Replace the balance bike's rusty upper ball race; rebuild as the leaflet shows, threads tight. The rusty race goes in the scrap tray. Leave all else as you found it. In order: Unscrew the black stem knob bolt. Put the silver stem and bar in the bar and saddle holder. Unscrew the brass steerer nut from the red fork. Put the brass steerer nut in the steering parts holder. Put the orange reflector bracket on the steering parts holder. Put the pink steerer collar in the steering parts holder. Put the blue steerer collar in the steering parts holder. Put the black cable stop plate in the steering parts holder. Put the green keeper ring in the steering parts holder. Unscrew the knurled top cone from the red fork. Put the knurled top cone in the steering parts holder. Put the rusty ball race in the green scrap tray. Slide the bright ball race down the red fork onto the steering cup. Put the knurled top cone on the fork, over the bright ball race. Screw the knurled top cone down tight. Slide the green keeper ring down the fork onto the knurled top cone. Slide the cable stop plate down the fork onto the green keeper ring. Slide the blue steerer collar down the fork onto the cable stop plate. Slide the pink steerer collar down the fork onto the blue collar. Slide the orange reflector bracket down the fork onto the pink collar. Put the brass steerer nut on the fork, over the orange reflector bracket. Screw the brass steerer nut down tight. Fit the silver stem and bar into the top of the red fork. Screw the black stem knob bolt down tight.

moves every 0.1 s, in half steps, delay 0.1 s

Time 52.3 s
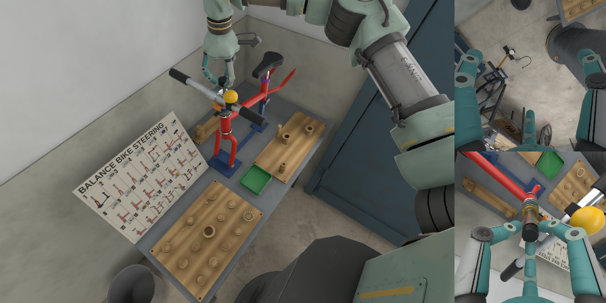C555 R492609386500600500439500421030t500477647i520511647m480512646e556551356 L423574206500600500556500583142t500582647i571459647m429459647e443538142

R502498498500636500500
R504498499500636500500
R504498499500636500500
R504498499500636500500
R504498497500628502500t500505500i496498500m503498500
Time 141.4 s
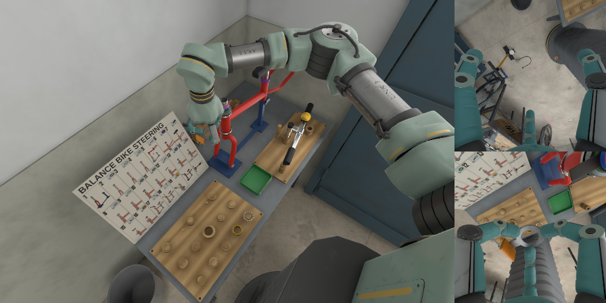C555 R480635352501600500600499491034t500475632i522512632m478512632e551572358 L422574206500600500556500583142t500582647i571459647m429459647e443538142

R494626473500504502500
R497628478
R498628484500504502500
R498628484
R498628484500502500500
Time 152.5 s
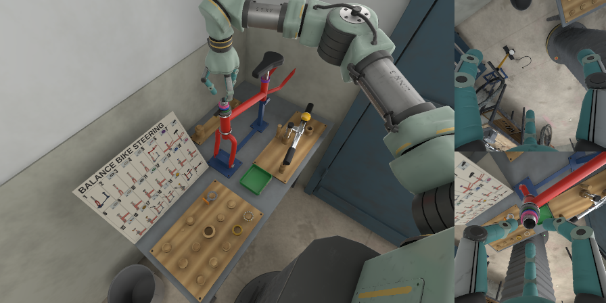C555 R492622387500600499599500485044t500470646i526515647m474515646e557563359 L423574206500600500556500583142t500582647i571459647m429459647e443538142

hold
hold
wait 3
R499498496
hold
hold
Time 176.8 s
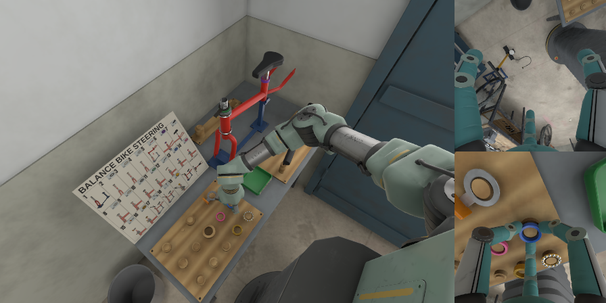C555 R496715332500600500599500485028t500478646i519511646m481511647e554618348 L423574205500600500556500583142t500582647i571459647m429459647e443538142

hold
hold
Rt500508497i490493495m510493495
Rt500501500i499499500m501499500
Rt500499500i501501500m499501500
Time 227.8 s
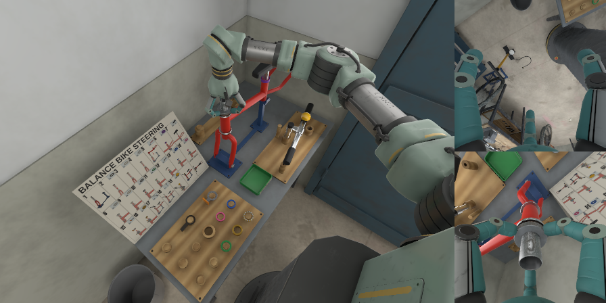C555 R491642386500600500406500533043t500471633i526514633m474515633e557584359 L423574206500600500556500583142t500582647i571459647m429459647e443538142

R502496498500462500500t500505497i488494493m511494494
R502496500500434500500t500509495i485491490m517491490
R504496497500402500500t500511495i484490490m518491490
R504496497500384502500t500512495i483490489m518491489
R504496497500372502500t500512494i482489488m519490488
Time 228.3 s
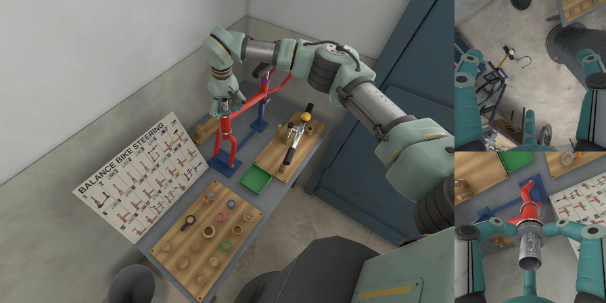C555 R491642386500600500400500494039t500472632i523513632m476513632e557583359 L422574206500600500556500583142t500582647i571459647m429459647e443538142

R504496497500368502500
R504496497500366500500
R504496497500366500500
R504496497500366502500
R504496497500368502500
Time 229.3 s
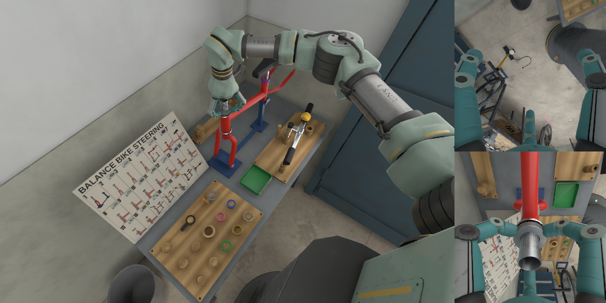C555 R491642386500600500545500411039t500472632i523513632m475513632e557576360 L422574206500600500556500583142t500582647i571459647m429459647e443538142

R502496498500366500500
R502496498500366500500
R502496498500366500500
R502496498500368500500
R502496498500368500500
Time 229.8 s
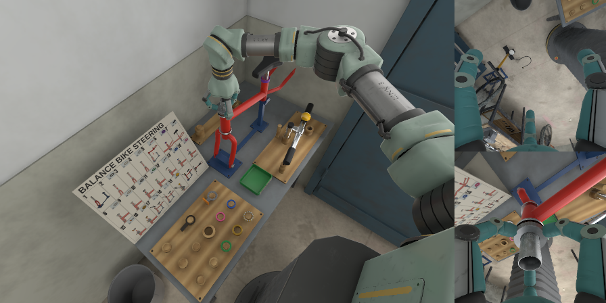C555 R491642386500600500599500490039t500471632i523513632m476513632e557574360 L423574206500600500556500583142t500582647i571459647m429459647e443538142

R502496498500366500500
R502496498500366500500
R502496498500366500500
R502496498502366500500
R502496498502366500500i483488489m519491489
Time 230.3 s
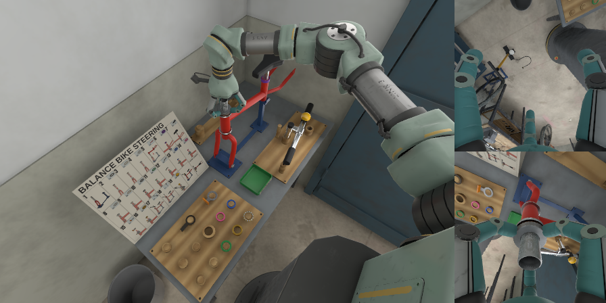C555 R491642386500600499563501578039t500472632i523513632m476513632e557571359 L423574206500600500556500583142t500582647i571459647m429459647e443538142

R502496498502366500500
R502496498500368500500
R502496498500372502500
R502496498500400502500
R501496496502432500500
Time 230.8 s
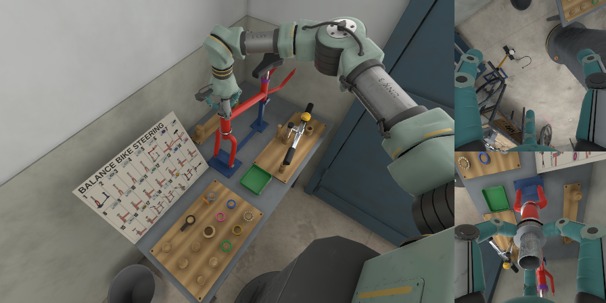C555 R491642386500600499479501598039t500471632i524513632m476513632e556569359 L423574206500600500556500583142t500582647i571459647m429459647e443538142

R501496496502466500500i484489490m517492491
Rt500508496i488491493m513494493
Rt500510495i486490491m515493492
Rt500511494i484489489m517492490
Rt500513493i482488488m519491488
Rt500510495i486491492m515493492
R502496498500504500500t500503499i495497498m505497498
R502496498500508500500t500499500i501500500m499500500
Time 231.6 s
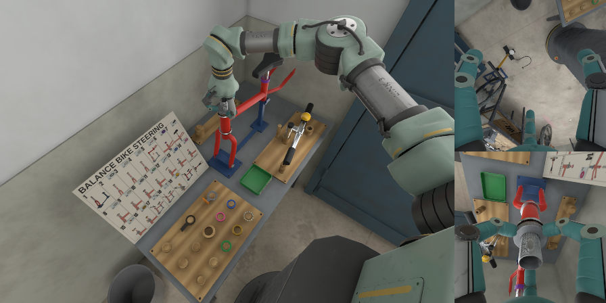C555 R491642386500600500451500587039t500472632i524512632m476514632e556569359 L423574206500600500556500583142t500582647i571459647m429459647e443538142

R501496496500518500500t500498500i502501500m498501500
R501496496500530500500t500496500i502502500m497502500
R504498497500554500500i502502500
R504498499500578500500t500498501
R504498499500604500500t500499500i502501500
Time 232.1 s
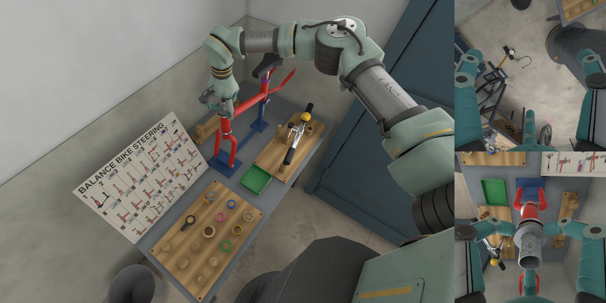C555 R491642386500600500462500592045t500469632i526514633m473515633e556569359 L423574206500600500556500583142t500582647i571459647m429459647e443538142

R504498497500618500500i501501500
R504498497500628500500t500501500
R502496498500630500500i500501500
R502496500500632500500
R502496500500632500500
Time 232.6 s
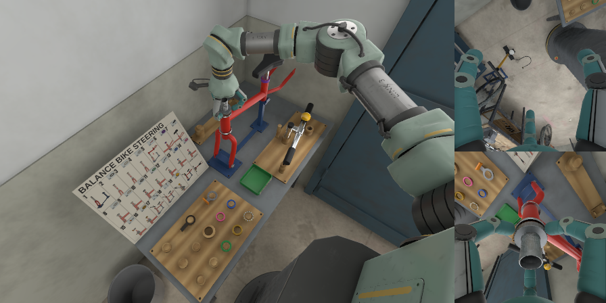C555 R491642386500600499549501587048t500468633i528515633m473516632e556571359 L423574206500600500556500583142t500582647i571459647m429459647e443538142

R502498498500632500500
R502498498500632500500
R502498498500630500500
R504498497500630500500
R504498497500630500500
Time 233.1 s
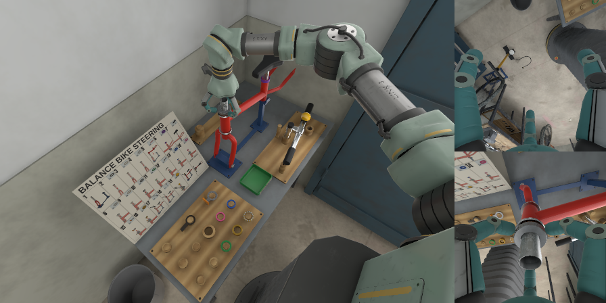C555 R491642386500600500599500517048t500468633i528516633m473516632e557573360 L423574206500600500556500583142t500582647i571459647m429459647e443538142

R502496498500632500500
R502496498500632500500
R502496498500632500500
R502498498500632500500
R502498498498632500500
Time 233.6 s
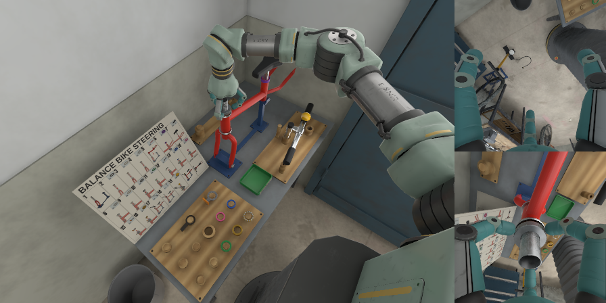C555 R491642386500600500562500421048t500468633i528516633m473516632e557575360 L423574206500600500556500583142t500582647i571459647m429459647e443538142

R504498499498632500500
R504498499500632500500e494524497
R504498497500630500500
R502496498500630500500
R502498498500630500500
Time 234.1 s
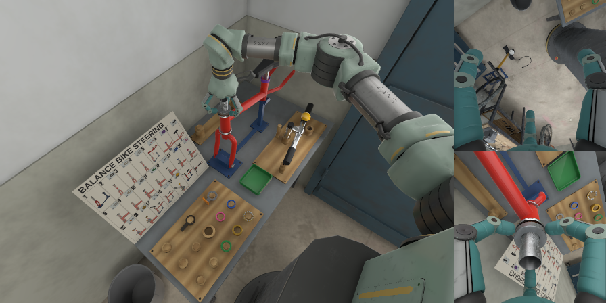C555 R491642386500600500469500405048t500468633i528516633m473516632e558579360 L423574206500600500556500583142t500582647i571459647m429459647e443538142

R502498498498632500500
R502498498500632500500
R502498498500632500500
R502496498500632500500
R502498498498624500500t500504500i496498500m504498500
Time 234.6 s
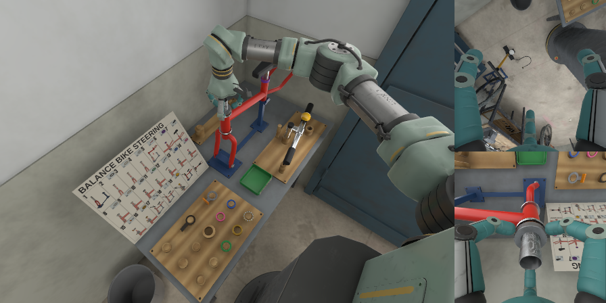C555 R491642386500600500407500464048t500468633i528516633m473516632e558582359 L422574206500600500556500583142t500582647i571459647m429459647e443538142

R502496500500592500500
R504498497500554500500m504498500
R504498497500518500500t500501500m501500500
R502496498500494500500t500508497i492496496m507496496
R502496498500462500500t500513494i485491491m514491491
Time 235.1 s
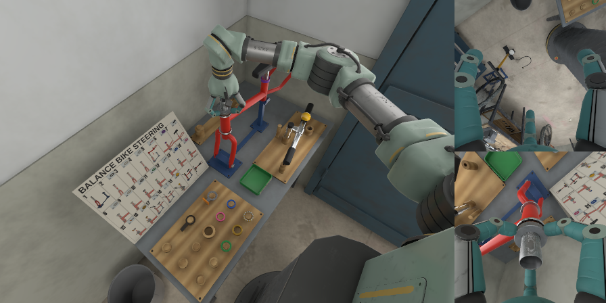C555 R492642386500600500406500534042t500471633i525515633m475515633e558584359 L423574206500600500556500583142t500582647i571459647m429459647e443538142

R502496498500434500500t500517491i480488486m520488487
R502496498500402502500i481488487
R502496498500384502500
R502496498500372502500
R502496498500368500500
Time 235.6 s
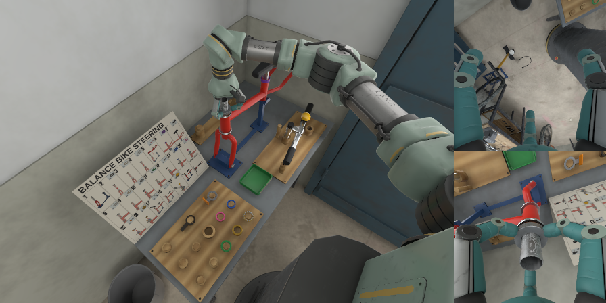C555 R492642386500600500401500484039t500473633i523514632m475514632e558582359 L423574206500600500556500583142t500582647i571459647m429459647e443538142

R502496498500366500500
R501496496500366500500
R501496496500366502500
R501496496500366502500
R503496496500368500500
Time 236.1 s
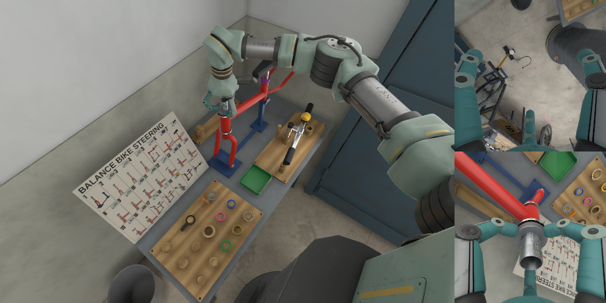C555 R491642387500600500460500409039t500473633i523514632m475514632e557579360 L422574206500600500556500583142t500582647i571459647m429459647e443538142

R503496496500368500500
R503496496500368500500
R503496496500366500500
R503496496500366500500
R504496497500366500500
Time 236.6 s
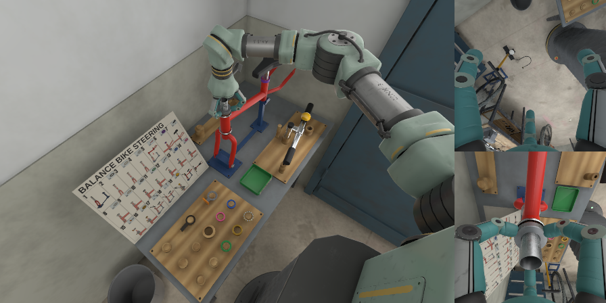C555 R491642386500600500554500416039t500473633i523514632m475514632e558576360 L422574206500600500556500583142t500582647i571459647m429459647e443538142

R504496497500366500500
R504496497500368500500
R504496497500368500500
R504496497502368500500i483488488m520490488
R504496497502366500500
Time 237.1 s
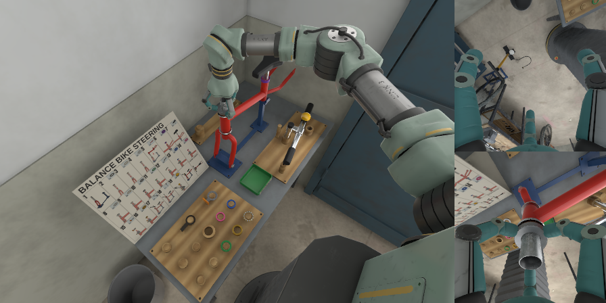C555 R491642386499600499600501500039t500473633i523514632m475514632e557573360 L422574206500600500556500583142t500582647i571459647m429459647e443538142

R504496497502366500500
R504496499500366500500
R504496499500366500500
R504496499502366500500
R502496500502366502500
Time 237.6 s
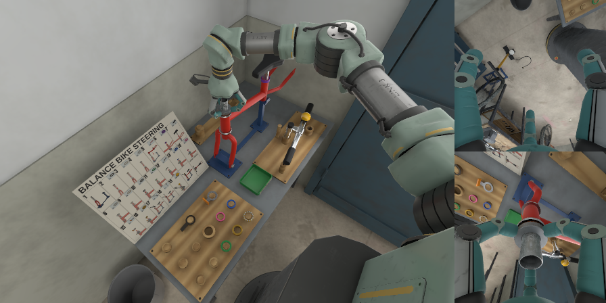C555 R491642386500600499554501584039t500473633i524514632m476514632e556571359 L422574206500600500556500583142t500582647i571459647m429459647e443538142

R502496500502368502500
R502496500502372502500
R502496500502400500500
R502496500500432500500
R502496500500466500500
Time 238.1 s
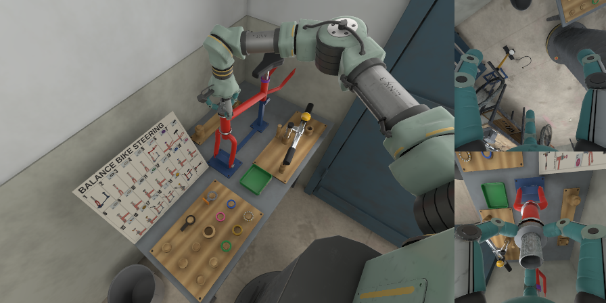C555 R492642386500600500463500593039t500473633i524514632m476514632e556569359 L423574206500600500556500583142t500582647i571459647m429459647e443538142

hold
hold
hold
R502496498500504502500t500512493i486491492m515492492
R502496498500510502500t500504498i495497498m505497498
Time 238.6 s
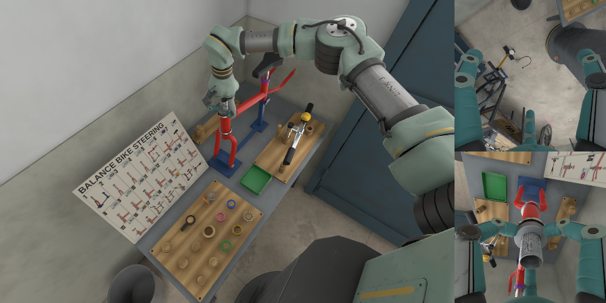C555 R492642386500600499450501586039t500473633i524514632m476514632e556569359 L423574206500600500556500583142t500582647i571459647m429459647e443538142

R502496498500518502500t500499500i501500500m499500500
R502496498500530500500t500498500i501501500m498501500
R502496498500554500500t500496500i502502500m497502500
R502498498500578500500i502502500m497502501
R502498498500604500500t500497500m498501501
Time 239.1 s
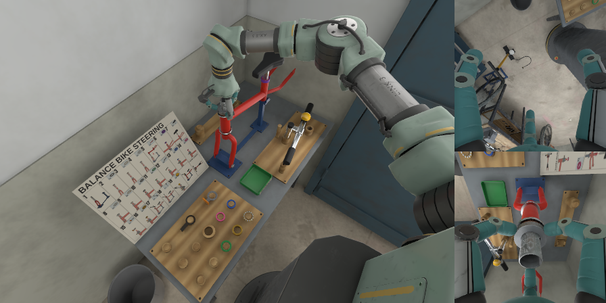C555 R491641386500600499471501596045t500469633i526515633m474515632e556569359 L423574206500600500556500583142t500582647i571459647m429459647e443538142

R504498497500618500500m499501500
R502498498500628500500t500499500
R504498499500632500500
R502498500500632500500
R504496497500632500500
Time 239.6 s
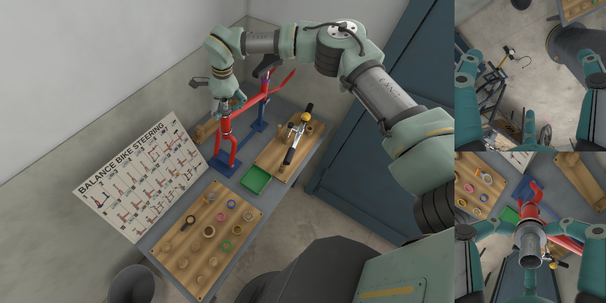C555 R491641386500600500557500582048t500467633i527516633m472516633e556570359 L423574206500600500556500583142t500582647i571459647m429459647e443538142

R502496498500632500500
R502496498500632500500
R502498498498632500500
R504498497498632500500
R504498497500632500500
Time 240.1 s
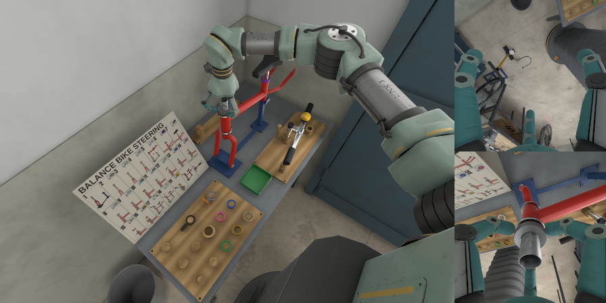C555 R491641386500600500600500498049t500467633i527516633m472516633e557572360 L423574206500600500556500583142t500582647i571459647m429459647e443538142

R502498498500632500500
R502498498500632500500
R502498498500632500500
R502496498500632500500
R504498497500632498500
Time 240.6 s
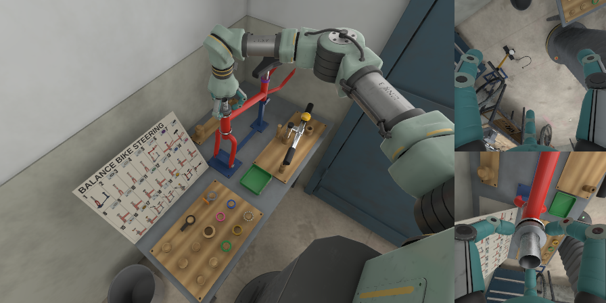C555 R491641386499600500554500416049t500467633i527516633m472516633e557575360 L423574206500600500556500583142t500582647i571459647m429459647e443538142

R504498497498632500500
R502496500498632500500
R502496498500632500500
R502498500500632500500
R502498498500632500500
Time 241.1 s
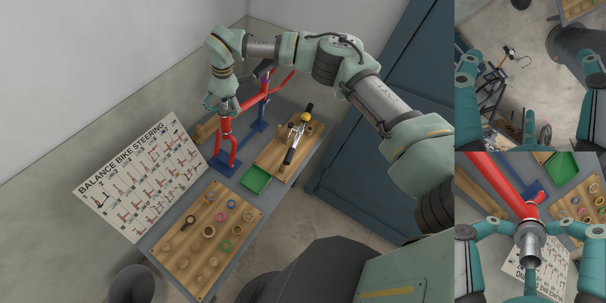C555 R491641386500600500459500409049t500467633i528516633m472516633e558577360 L423574206500600500556500583142t500582647i571459647m429459647e443538142

R502498498500632500500
R504496497500632500500
R502496498500630500500
R502498498498630500500
R502498498498626500500t500504500i497498500m504497500
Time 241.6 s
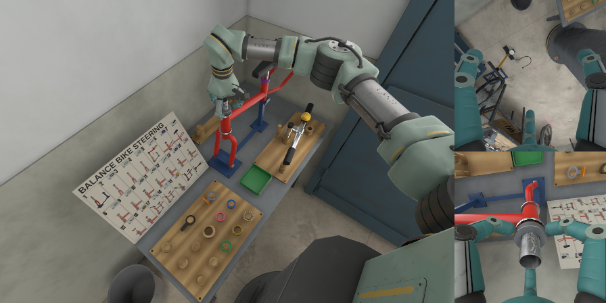C555 R492641386500600500401500484049t500467633i528516633m472516633e558581360 L423574206500600500556500583142t500582647i571459647m429459647e443538142

R502498498500594500500t500505500i496498500
R502498498500556500500i496497500m504497500
R502496498500518500500i496497500m499500500
R504496497500492500500t500503498i493496497m507496497
R504496497500462500500t500509495i485492492m515492492
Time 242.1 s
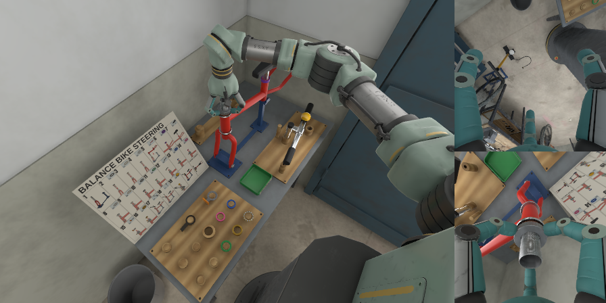C555 R491641386500600500407500536042t500471633i525514633m475515633e557583359 L423574206500600500556500583142t500582647i571459647m429459647e443538142

R504498497500432500500t500511494i483491490m518490490
R502496498500404500500i483490489m518491490
R502496498500384502500i485490491m516492491
R504496497500372502500
R504496497500368502500t500510495
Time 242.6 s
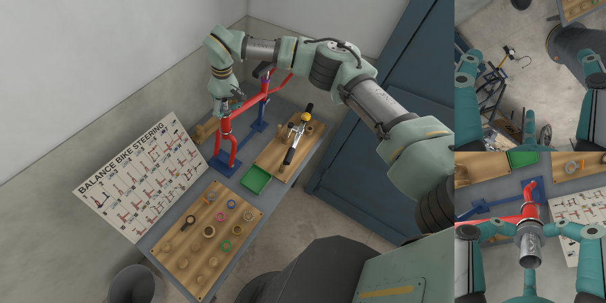C555 R491642386500600499403500476039t500472633i523514633m475513632e557581359 L423574206500600500556500583142t500582647i571459647m429459647e443538142

R504496497502366500500t500511494i483489489m518491490
R504496497502366500500t500513493i481488487m520490488
R504496497500366502500t500514492i480487486m522489486
R504496497500366502500
R504496497500368500500
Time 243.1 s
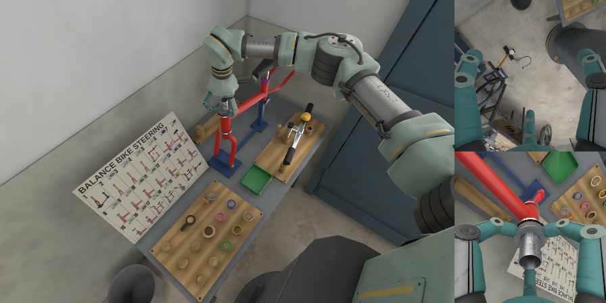C555 R491642386500600500468500405039t500472632i523514633m475513632e557578360 L422574206500600500556500583142t500582647i571459647m429459647e443538142

R504496497500368500500
R504496497500368500500
R504496497500366500500
R504496497500366500500
R504496497500366500500
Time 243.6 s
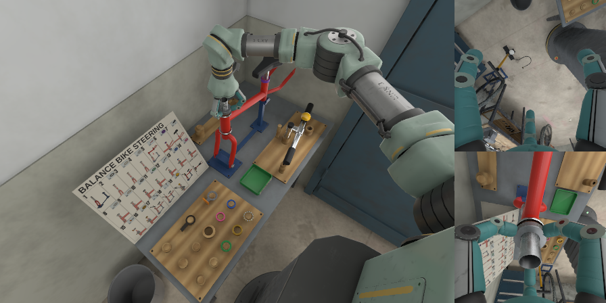C555 R491641386500600500562500421039t500472633i523513633m476513632e557575360 L422574206500600500556500583142t500582647i571459647m429459647e443538142

R502496500500366500500
R502496500500366500500
R502496498500368500500
R502496498500368500500
R502496498500366500500
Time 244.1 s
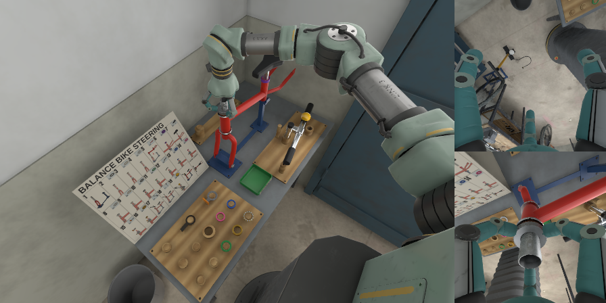C555 R491641386500600500600500509039t500472633i523513633m476513632e557572360 L423574206500600500556500583142t500582647i571459647m429459647e443538142

R502496498500366500500
R502496498500366500500
R502496498500366502500
R502496498500366502500
R502496498500366500500
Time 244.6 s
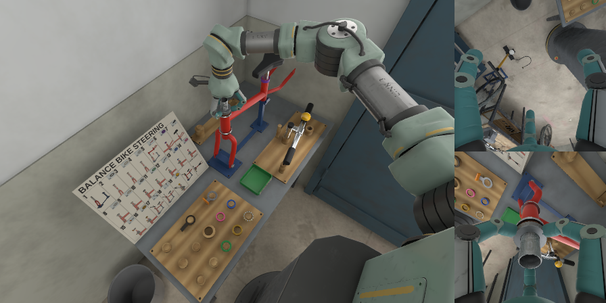C555 R491641386500600499555500584039t500472633i523513633m476513632e556570359 L423574206500600500556500583142t500582647i571459647m429459647e443538142

R502496498502366500500
R502496498502372500500
R502496498502400502500
R502496498500434502500
R502496498500468500500t500513493i482488487m520491488
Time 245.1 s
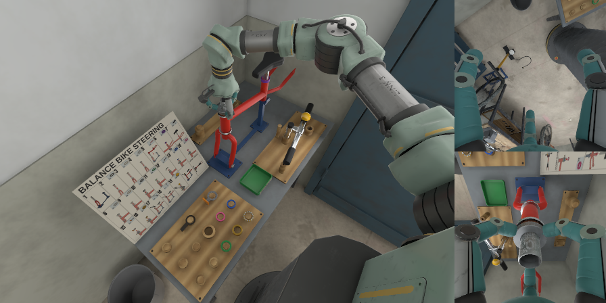C555 R491641386500600500460500592039t500472633i523513633m476513632e556568359 L423574206500600500556500583142t500582647i571459647m429459647e443538142

R502496498500486500500t500510495i485490490m516493491
Ri485490491
hold
hold
R503496496500504500500t500505498i492495496m509496497
R503496496500508500500t500500499i499500500m501500500
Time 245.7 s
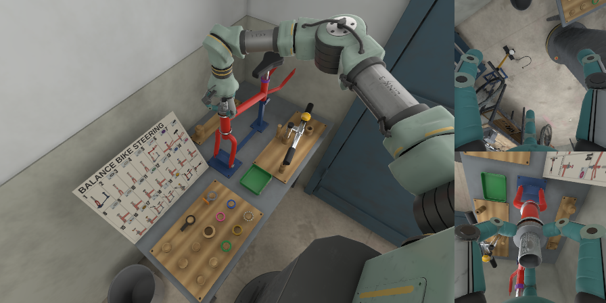C555 R491641386500600499451500587039t500471633i523513633m476513632e556568359 L423574206500600500556500583142t500582647i571459647m429459647e443538142

R501496496500518500500t500498500i501501500m499501500
R501496496500530500500t500497500i502501500m497501500
R502498498500554500500t500496501i503502500m497501500
R504498497500578500500
R504498499500602500500t500499500i503502500
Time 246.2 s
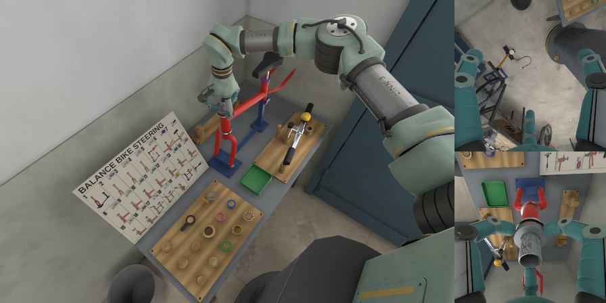C555 R491641386500600499472501596046t500468633i527515633m473515633e556568359 L423574206500600500556500583142t500582647i571459647m429459647e443538142

R504498497500618500500i501501500m499501500
R502498500500628500500
R502496498500632500500
R502496498500632500500
R504498497500632500500
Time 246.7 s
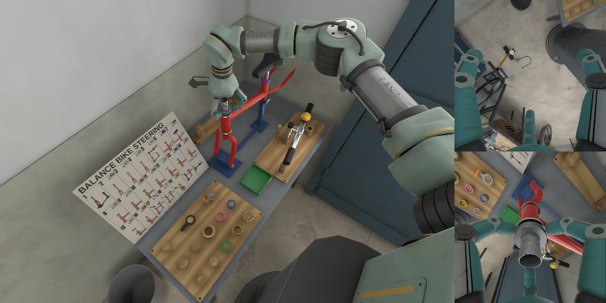C555 R491641386500600499557501582049t500468633i528516633m472516633e556570359 L423574206500600500556500583142t500582647i571459647m429459647e443538142

R504498497500632500500
R504498497500632500500
R502496500500630500500e494518499
R502498498500630500500
R502498498500632500500
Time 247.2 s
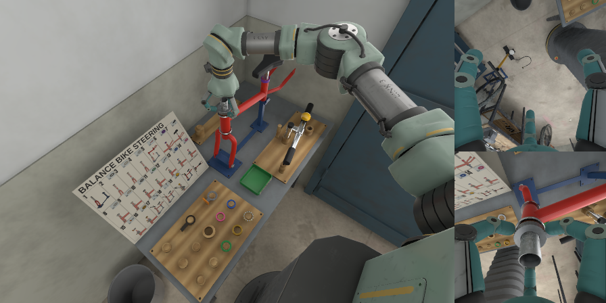C555 R491641386500600500600500507049t500468633i528516633m472516633e557572360 L423574206500600500556500583142t500582647i571459647m429459647e443538142

R502496498500632500500
R502496498500632500500
R502498500500630500500
R504498497498632500500
R502496500498632500500
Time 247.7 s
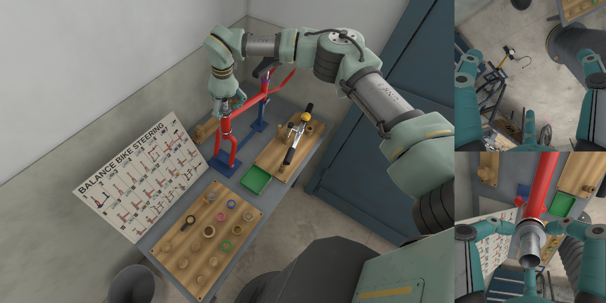C555 R491641386500600500554500416049t500468633i528516633m472516633e557575360 L423574206500600500556500583142t500582647i571459647m429459647e443538142

R502496498500632500500
R502498498500632498500
R502498498500630500500
R502498498500630500500
R504498497500632500500
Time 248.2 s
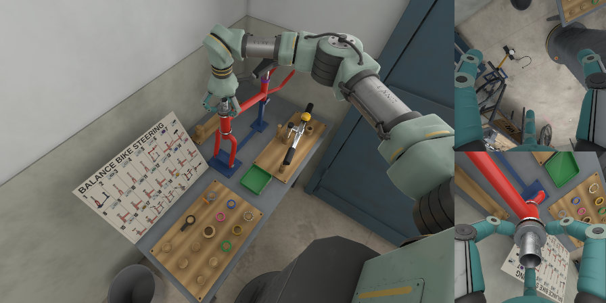C555 R491641386500600500468500405049t500468633i528516633m472516633e557578360 L423574206500600500556500583142t500582647i571459647m429459647e443538142

R504496497500632500500
R502496498498632500500
R502498498498632500500
R502498500500632500500
R502498498500624500500t500504500i497498499m504498499
